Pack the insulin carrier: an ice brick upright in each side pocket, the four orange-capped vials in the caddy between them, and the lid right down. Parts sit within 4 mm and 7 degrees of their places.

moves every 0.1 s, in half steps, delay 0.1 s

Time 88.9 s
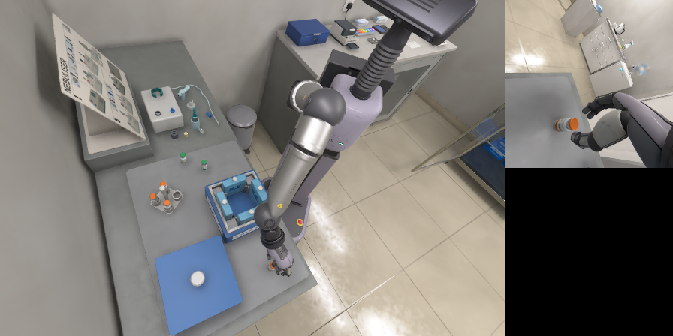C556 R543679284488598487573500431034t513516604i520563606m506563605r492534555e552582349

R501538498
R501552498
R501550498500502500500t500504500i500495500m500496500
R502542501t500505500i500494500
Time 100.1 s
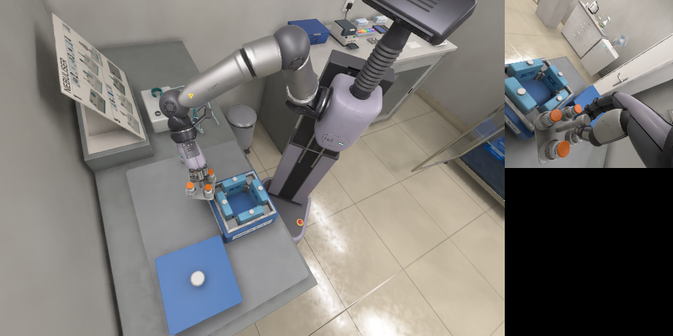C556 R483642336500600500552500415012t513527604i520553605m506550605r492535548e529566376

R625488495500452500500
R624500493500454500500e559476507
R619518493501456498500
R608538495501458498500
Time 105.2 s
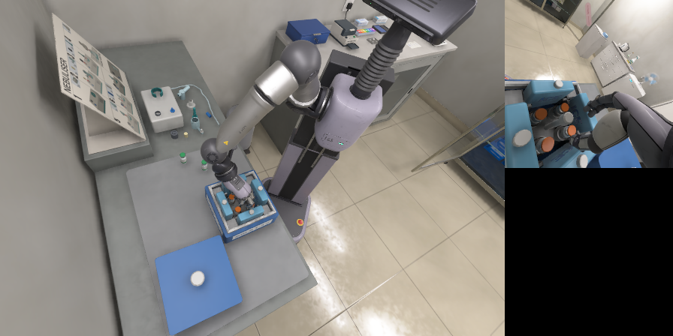C556 R512664328501600500581499441046t512511605i520568605m505569605r491534555e535569367

R450482383499542502500e494538459
R450488380499542502500e492546455
R450494380499544502500e489554453
R448498379499544502500
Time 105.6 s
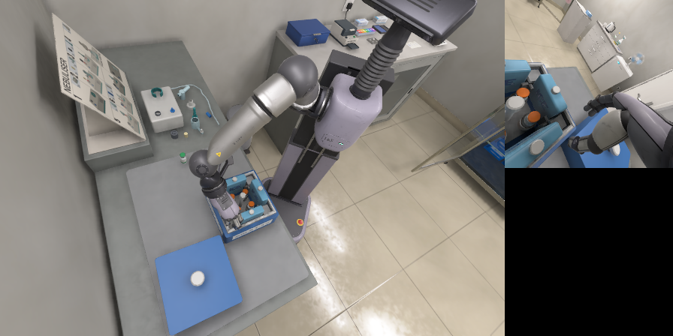C556 R504661310501600500566499425048t513509605i520569605m505570605r491534556e534575361

R448504379499544502500
R448508379499544502500
R450514383499544502500
R454520395499540502500
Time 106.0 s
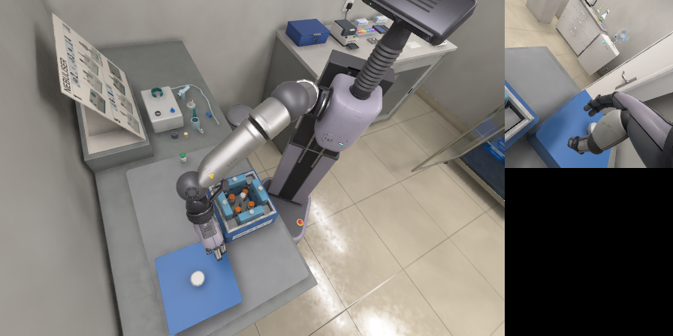C556 R493662288500600500543500410048t513509605i520569605m505570605r491534556e532590351

R462526411499534502500
R473526437499524502500
R486526461499514502500
R492520480499508502500
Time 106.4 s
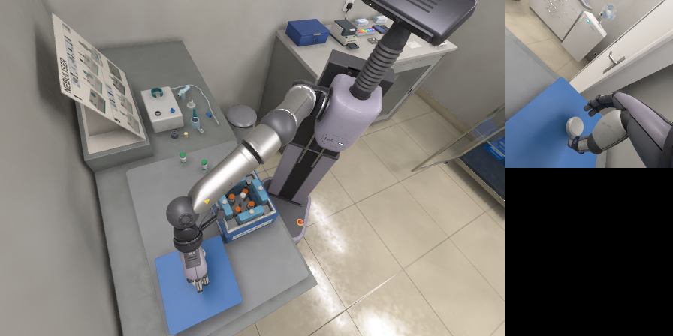C556 R488665275500600501527501404048t513509605i520569605m505570605r491534556e529602347

R497512491
hold
hold
hold
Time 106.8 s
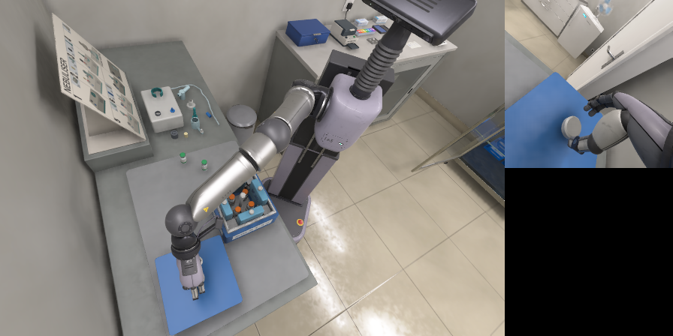C556 R486668272500600500523500403048t513509605i520569605m505570605r491534556e527607346

hold
R502512501
R502526501498502499500
R502536501
R502536501t500505500i500496500m500496500
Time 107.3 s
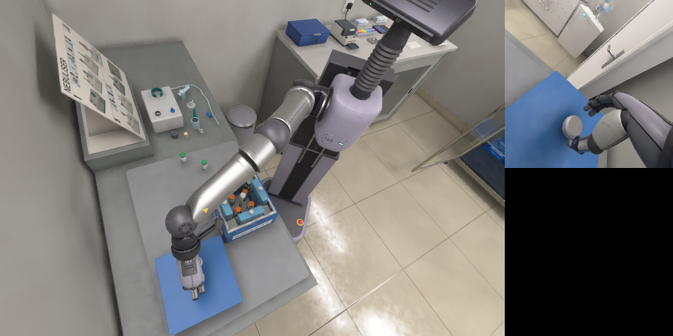C556 R486670272500600500523500403048t513509605i520569605m505570605r491534556e527608346

R503530499i500495500m500495500
R504522501t500505500i500495500m500495500
Rt500504500i500495500m500495500
Rt500504500i500495500m500495500
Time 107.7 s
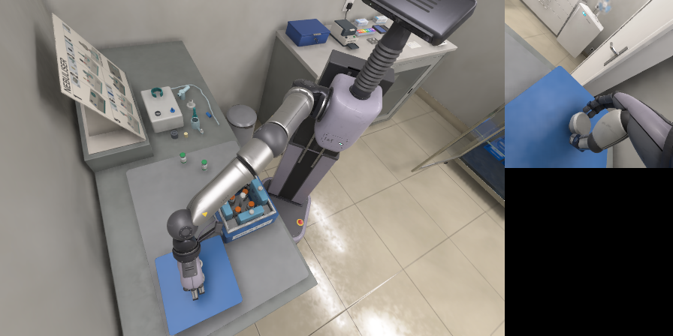C556 R486676272500600500523500403039t513513605i520565605m505565605r491534556e526611346

R502500501t500504500i500494500m500495500
Rt500499500i500494500m500495500
Rt500504499i499498499m500498499
Rt501514497i499495498m500495498r500500498
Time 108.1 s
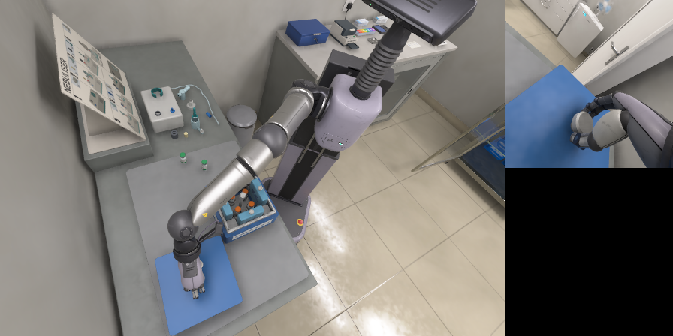C556 R486677272500600500523499403033t513514605i520560606m505561606r491534556e526611346

Rt502524494i499492498m500493497
R503494502t502524494i499490498m500491497r500500497
R503478502i499488498m500490497
R504456501i498488497m500489496r500500498
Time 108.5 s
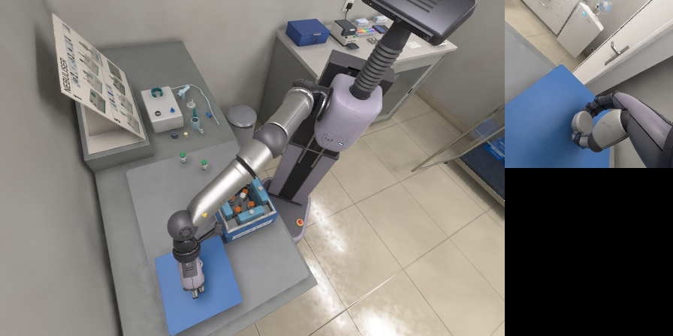C556 R486677272500600500523500403031t513517604i520560605m505560605r491534553e526611346

R503422502r500500498
R507394507r500500498
R512374521e522412518
R521368539t502523494m500490497r500501498
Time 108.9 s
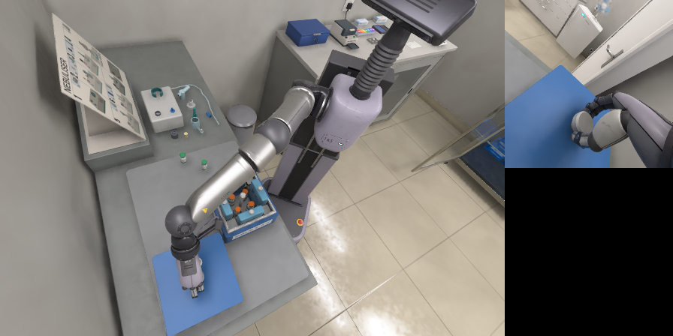C556 R486667272500600500523500403031t513517604i520560605m505560605r491534551e528605346

R532376566499498502500
R543388586
R551408606502496501500r500501498
R557426618
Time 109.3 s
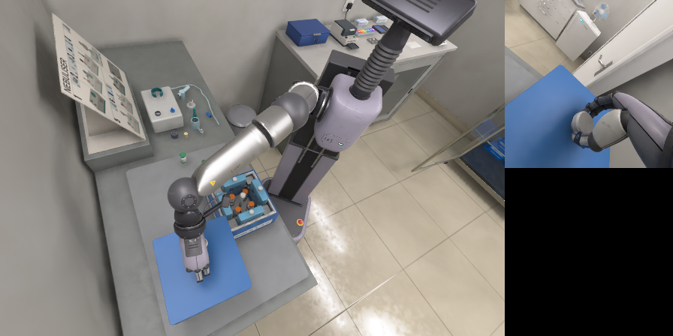C556 R490648280500600499523499403031t513517604i520560605m505560605r491535549e535586351

R560446627503496499500e568398574
R562462631
R565478635500496500500
R566492636500496500500
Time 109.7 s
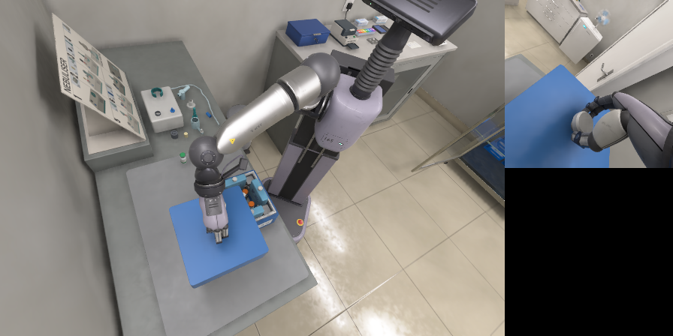C556 R500637302500600499525499403031t513517604i520560605m505560605r491536547e549565366

R566512633500496500500
R564530629e540458572
R555550614503496499500e519470560
R546564595e502482543
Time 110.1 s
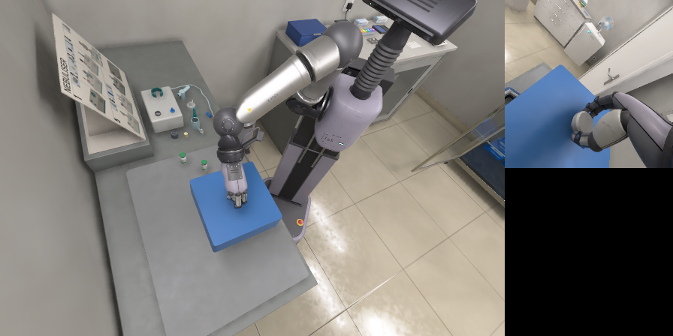C556 R509638321499600498527499404031t513517604i520560605m505560605r491536547e556559375

R533564564e496496509
R521552536e499508484
R511534515e499510477
R505522506e497508483
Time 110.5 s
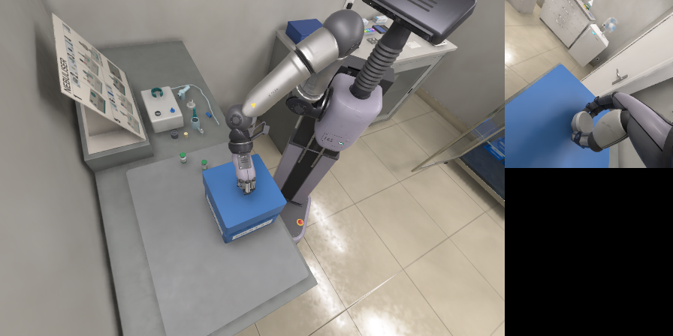C556 R515648334500600499528499404031t513517604i520560605m505560605r491536547e556557380

Re496504492
hold
hold
hold
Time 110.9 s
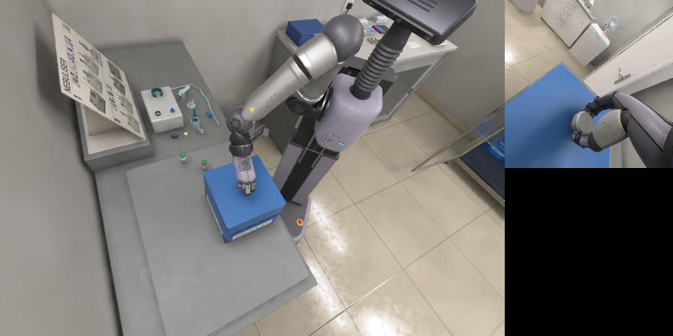C556 R515652335500600500528500404031t513517604i520560605m505560605r491536547e556558377

hold
hold
hold
R506496499
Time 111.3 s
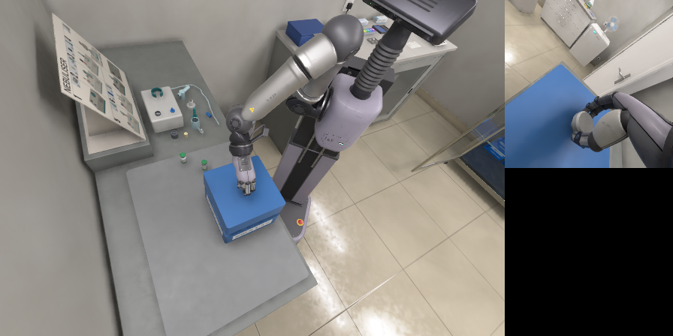C556 R515652335500600500528500404031t513517604i520560605m505560605r491536547e556558377

hold
hold
hold
hold
R502506501498500499500
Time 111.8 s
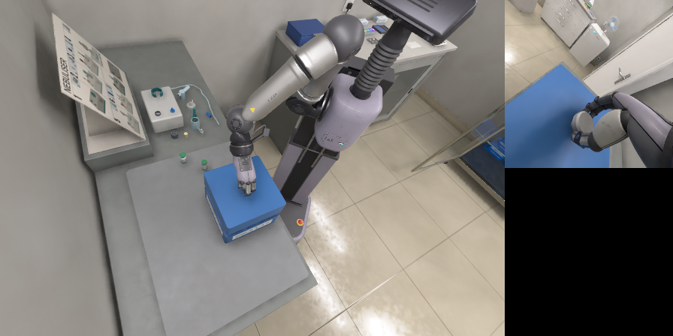C556 R516651334500600500528500404031t513517604i520560605m505560605r491536547e556558377

R502516501
R502528501499500497500
R501532498
R503530499
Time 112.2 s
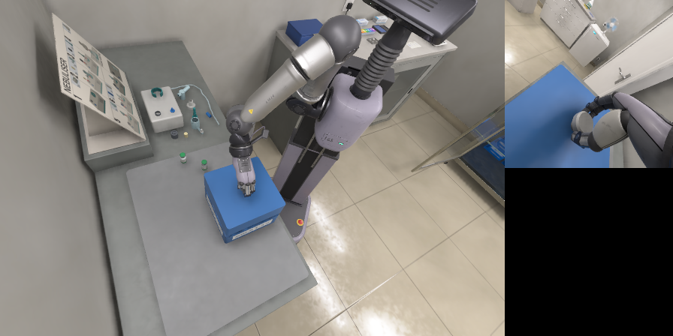C556 R515655335501600499528499404031t513517604i520560605m505560605r491536547e553559376

R503526499
R504516501
hold
hold
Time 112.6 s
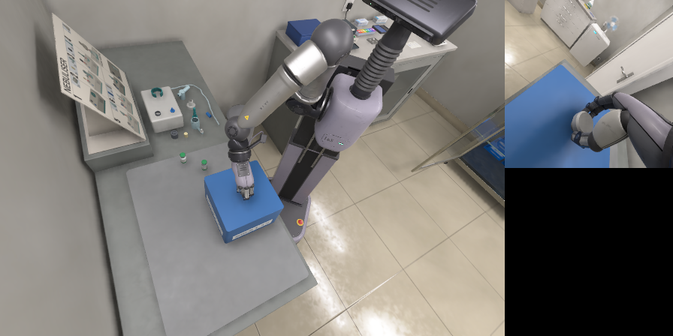C556 R515659334501600499528499404031t513517604i520560605m505560605r491536547e550559375

R502502501
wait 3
Rt501512498i499494499m500494499
R503498499t500499500i500499500m500499500
Rt500499500i500502500m500501500
Rt500498500i500503500m500503500
Rt500497500i500504500m500504500
